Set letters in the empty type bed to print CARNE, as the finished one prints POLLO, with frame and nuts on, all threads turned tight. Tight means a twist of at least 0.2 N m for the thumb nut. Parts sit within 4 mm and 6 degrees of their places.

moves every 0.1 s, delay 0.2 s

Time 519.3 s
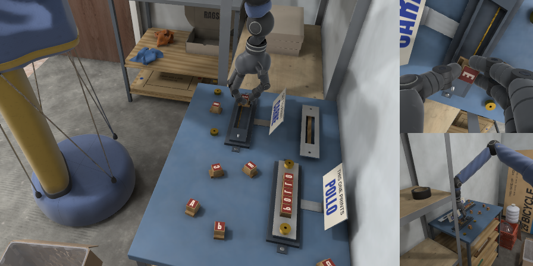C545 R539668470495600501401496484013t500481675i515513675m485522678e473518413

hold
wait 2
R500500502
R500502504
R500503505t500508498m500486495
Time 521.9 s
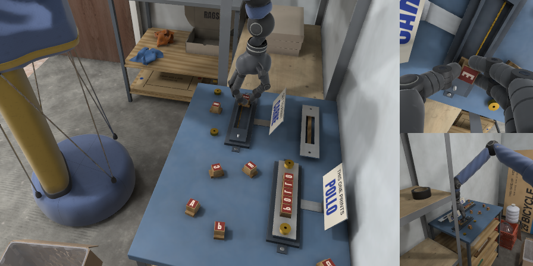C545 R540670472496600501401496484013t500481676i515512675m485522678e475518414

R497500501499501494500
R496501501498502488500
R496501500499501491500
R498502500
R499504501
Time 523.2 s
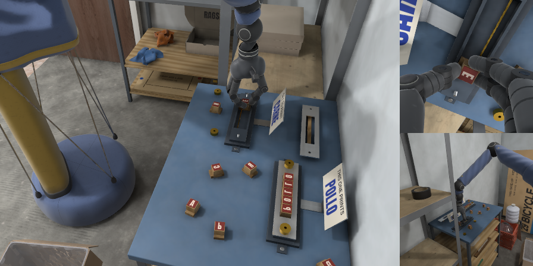C545 R540675473507600499401506486013t500481676i515512675m485522678e473521411

Rt500502499m500496499
Rt500499500i500501500m500501500
Rt500498500i500502500m500502500
Rt500497500i500504500m500503500
Rt500496500i500505500m500504500
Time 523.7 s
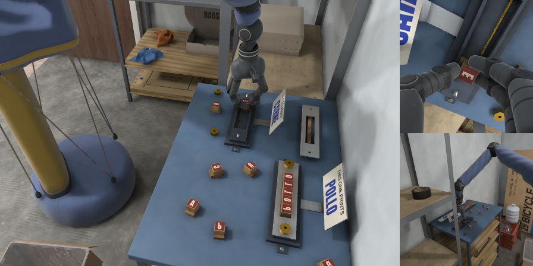C545 R540675473507600500401506486015t500480677i515512675m485523679e473521411

hold
Rt500497500i500505501m500501500
Ri500505502m500499499
Ri500506503
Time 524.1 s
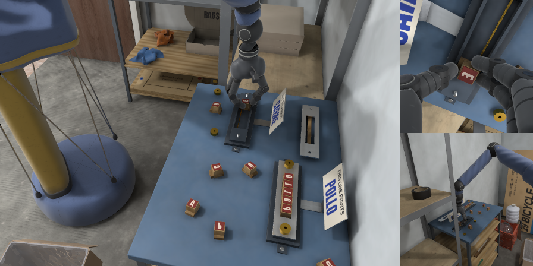C545 R540675473507600499401506486023t500476677i515517675m485527679e473521411

Rm500498500
Ri500503501m500499500
hold
R498496501t500496500i500505500m500503500
R498486501t500494500i500507500m500506500
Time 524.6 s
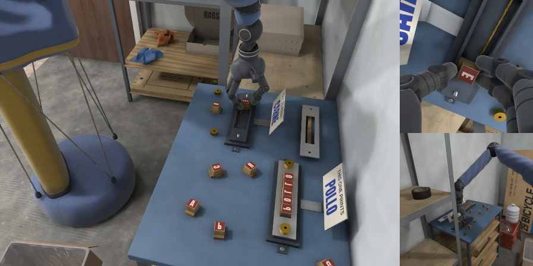C545 R540675473507600499401506486027t500474677i515523678m485525678e473521411

R498476501500503500500t500494500
R494472501500516500500
R490475500500531501500
R488482501500541501500
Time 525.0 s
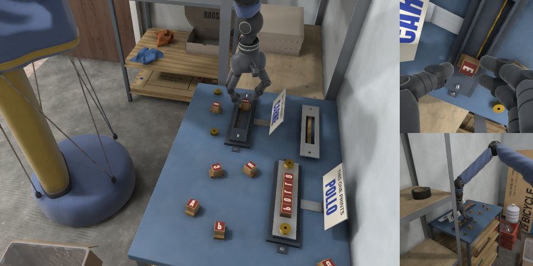C545 R539668473507600499401507491038t500469677i515529678m485530678e471519410

R487488501500545501500
R487492501500546501500
R485494501500546502500
R484496501500546501500
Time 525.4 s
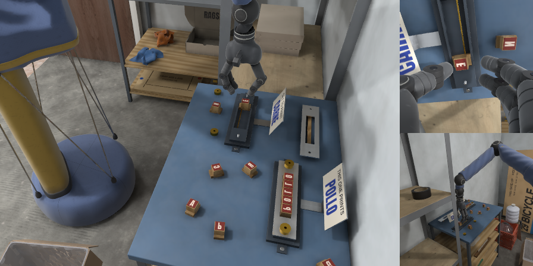C545 R534661473505600497414506551040t500468677i515530678m485531678e467520406

R485497501500546501500
R485498501501546501500
R484499501501546500500
R484499501500546500500
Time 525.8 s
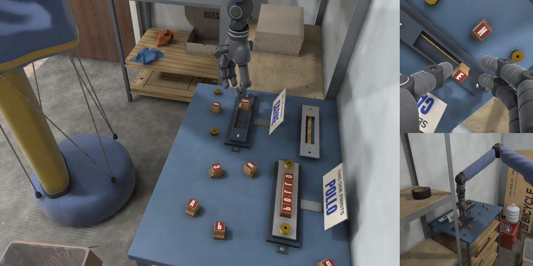C545 R528660473501600496468504595040t500468677i515530678m485531678e466524402

R484499501500546500500
R484500501501546500500
R484501501501546500500
R484502501500546500500
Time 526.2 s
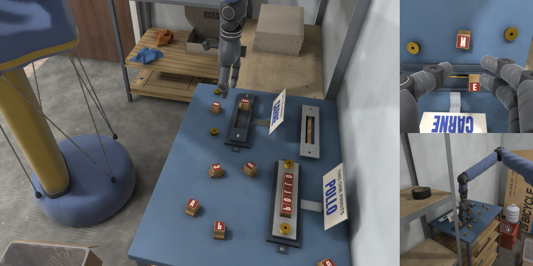C545 R521660473499600498538502593040t500468677i515530678m485531678e463531396

R485503501500546499500
R487506502500547499500e493527488
R489510501500544499500e496523492
R493514501500533500500e501503500
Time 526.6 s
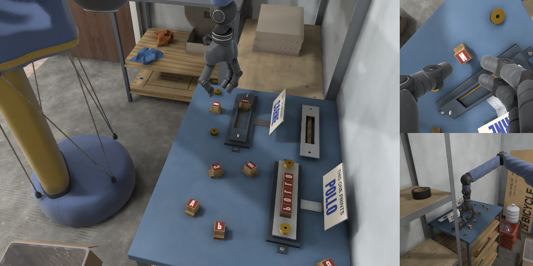C545 R515662473499600500589501545040t500468677i515530678m485531678e458541389

R496516501500522500500e503494503
R498511500499512500500
R498505500
hold
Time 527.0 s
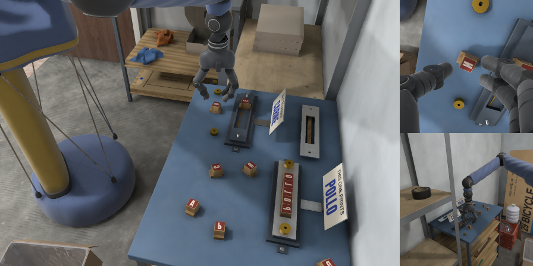C545 R513669473500600500600500502040t500468677i515530678m485531678e459543389

hold
hold
hold
hold
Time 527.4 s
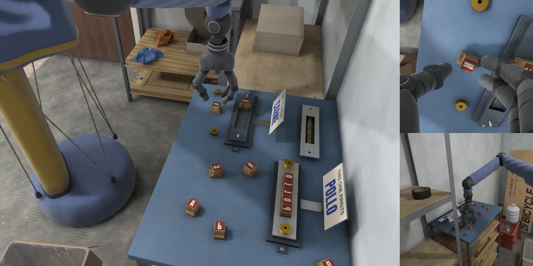C545 R513670473500600500600500500040t500468677i515530678m485531678e459543390

hold
R499498501
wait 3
R500504501t500501500m500499500
R500510502t500504499i500497500m500496499
R499513501t500503500m500496500
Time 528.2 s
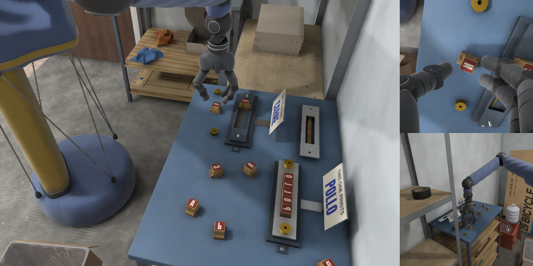C545 R513670474500600500600500500040t500468677i515530678m485531678e459543390

R499512501501500499500i500498500m500498500
R499510501t500507499i500495499m500495499
R499507500t500501500i500499500m500499500
R499503501t500505498i500496499m500495499
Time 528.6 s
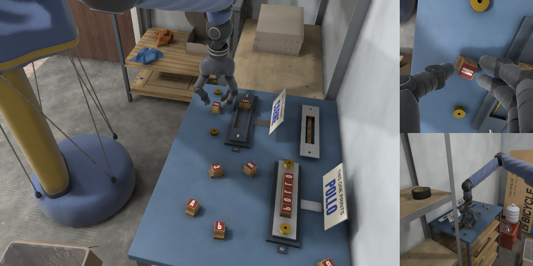C545 R513675474500600500600500500034t500471676i515528678m485528678e461544391

Rt500498501i500500501m500500501
hold
Rt500501501i500498501m500498501
Rt500511500i500489500m500489500
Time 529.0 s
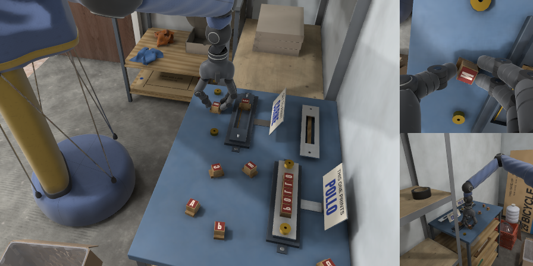C545 R514678474500600500600500500028t500474676i515525678m485525678e462544391

Rt500503499i500498499m500497499
R499498500t500502500i500497500m500497500
Rt500501500i500499500m500497499
Rt500507498i500495499m500494498
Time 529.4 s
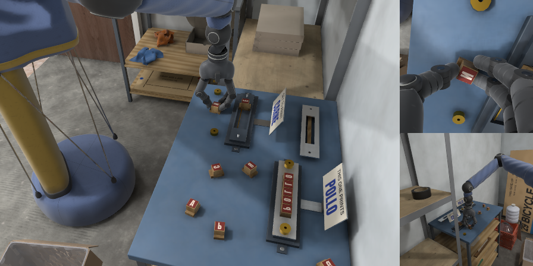C545 R513678474500600500600500500020t500478677i515520678m485521679e462545391

Rt500511496i500492497m500491497
Rt500513495i500491497m500489496
Rt500511496
Rm500487496
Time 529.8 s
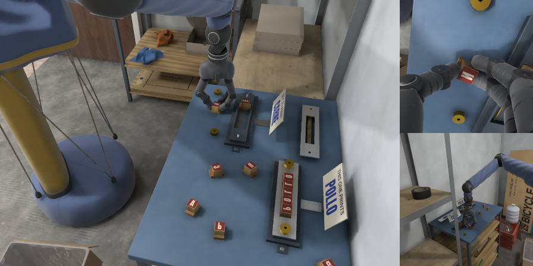C545 R514678474500600500600500500016t500480676i515515676m485521678e462545391

hold
Ri500499500
Rt500509497
R499496501
R499486501
R499475501500498500500
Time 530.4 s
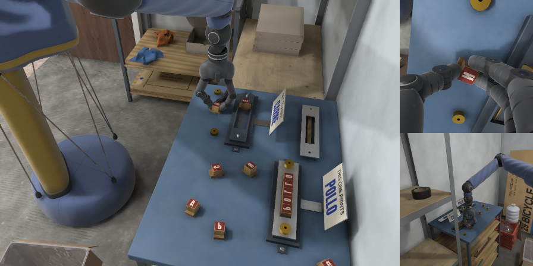C545 R514678474500600500600500500013t500481676i515512676m485522679e462545391

R499470501500486500500
R500472500499472499500
R502478499499462499500
R504484499500456500500
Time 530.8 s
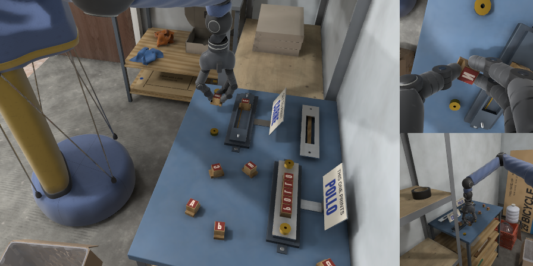C545 R514668474501600500599499516013t500481676i515512676m485522679e459543389

R506488498500455500500
R507489497500455499500
R508490497501455499500
R508492497501456499500
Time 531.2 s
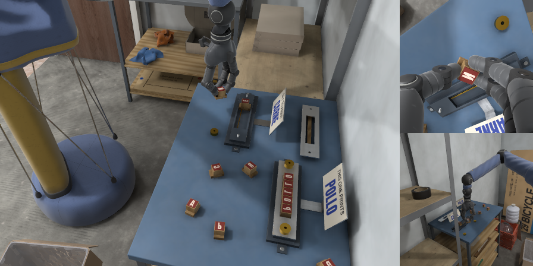C545 R516661473501600500568499573013t500481676i515512676m485522679e457537390

R509494496501456499500
R511495496501455499500
R511496496500456499500
R511498496500456499500
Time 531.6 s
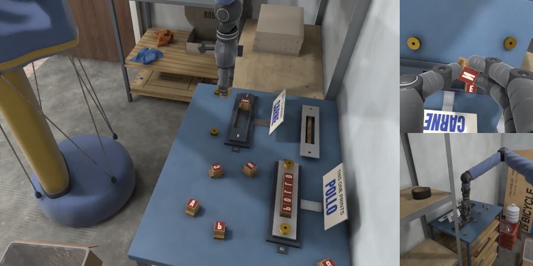C545 R521659471501600503507497600013t500481676i515512676m485522679e456533390

R510498496501456500500
R510498496501455500500
R511498496501455500500
R511498496501456500500
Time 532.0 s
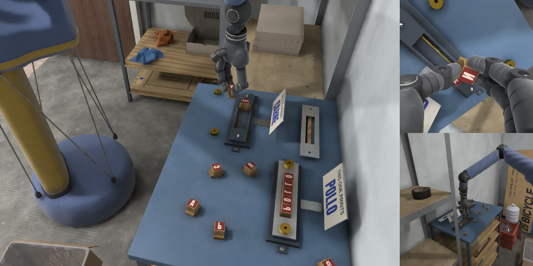C545 R526658469499600504442496581013t500481676i515512676m485522679e458527394

R511498496501455500500
R511498495501455500500
R513503495501459500500
R516513494501469500500
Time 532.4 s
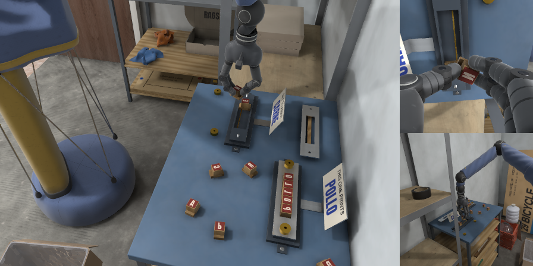C545 R532658468495600503403495525013t500481676i515512676m485522679e462519401

R515521494500481499500t500508497i500498499m500486495
R507522496500492499500
R500517499
R498510501
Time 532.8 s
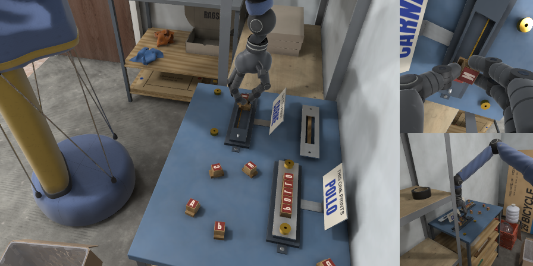C545 R538666465494600501401494485013t500481676i515512676m485522679e469516410

R498503501500500499500
R498501500
hold
hold
